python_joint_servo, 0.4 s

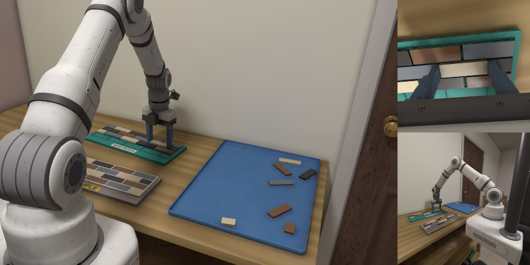R joints -12 49 89 0 42 18, 649 122 31, 0 0 -100, -11 -99 0, 70. Torso joints 548. Base. Camera -263 -399 549, 84 34 -42, 39 -92 4
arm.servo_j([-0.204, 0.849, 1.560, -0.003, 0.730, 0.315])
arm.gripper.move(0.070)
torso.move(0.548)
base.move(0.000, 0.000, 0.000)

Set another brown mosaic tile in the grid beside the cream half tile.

arm.servo_j([-0.204, 0.846, 1.559, -0.004, 0.734, 0.315])
arm.gripper.move(0.085)
base.move(0.000, 0.000, 0.001)
